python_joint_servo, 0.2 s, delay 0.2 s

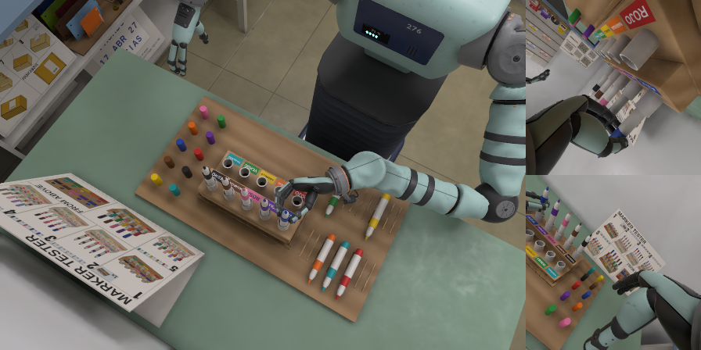R joints 81 122 -54 137 113 -69 63, 401 -339 250, 0 0 -100, 100 3 0, 81, tips 13 -8 104, 18 86 105, 3 86 105. L joints 51 38 -53 116 -8 -45 -8, 569 6 150, 100 0 1, 0 100 2, 14, tips 12 -26 105, 17 -53 105, 3 -53 105. Torso joints 187. Base. Camera 747 77 922, -28 -20 -94, -54 84 -2
right.servo_j([1.414, 2.131, -0.945, 2.383, 1.978, -1.199, 1.097])
right.gripper.move(0.081)
right.move_thumb(0.013, -0.008, 0.104)
right.move_index(0.018, 0.086, 0.105)
right.move_middle(0.003, 0.086, 0.105)
left.servo_j([0.897, 0.663, -0.926, 2.021, -0.142, -0.789, -0.141])
left.gripper.move(0.014)
left.move_thumb(0.012, -0.026, 0.105)
left.move_index(0.017, -0.053, 0.105)
left.move_middle(0.003, -0.053, 0.105)
torso.move(0.187)
base.move(0.000, 0.000, 0.000)

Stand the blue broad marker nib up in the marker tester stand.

right.servo_j([1.335, 2.012, -1.069, 2.286, 1.853, -0.967, 0.776])
right.gripper.move(0.045)
right.move_thumb(0.013, 0.011, 0.105)
right.move_index(0.018, 0.066, 0.106)
right.move_middle(0.003, 0.066, 0.105)
left.servo_j([0.889, 0.665, -0.926, 2.044, -0.136, -0.808, -0.144])
left.gripper.move(0.021)
left.move_thumb(0.012, -0.022, 0.105)
left.move_index(0.017, -0.057, 0.105)
left.move_middle(0.003, -0.057, 0.105)
